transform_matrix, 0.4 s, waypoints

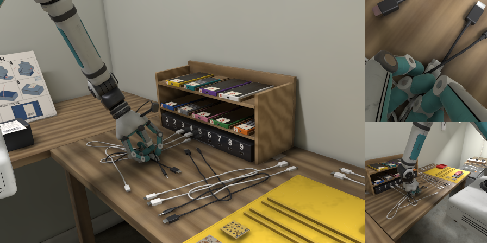R 534 109 7, 33 -40 -85, -92 5 -38, 19, tips 0 -19 142, -20 7 92, 12 16 134, 14 1 117, 11 -11 117. Base. Camera 159 -779 459, 45 82 -34, 86 -50 -7
matrix: -0.194 -0.923 0.332 0.534 -0.914 0.047 -0.402 0.109 0.355 -0.382 -0.853 0.007; gripper: 0.019; thumb: 0.000 -0.019 0.142; index: -0.020 0.007 0.092; middle: 0.012 0.016 0.134; ring: 0.014 0.001 0.117; little: 0.011 -0.011 0.117
base: 0.000 0.000 0.000

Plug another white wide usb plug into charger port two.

matrix: -0.197 -0.923 0.330 0.534 -0.913 0.051 -0.404 0.110 0.356 -0.381 -0.853 0.013; gripper: 0.044; thumb: 0.000 -0.045 0.145; index: -0.021 0.006 0.094; middle: 0.017 0.024 0.141; ring: 0.011 -0.014 0.101; little: 0.017 0.004 0.101
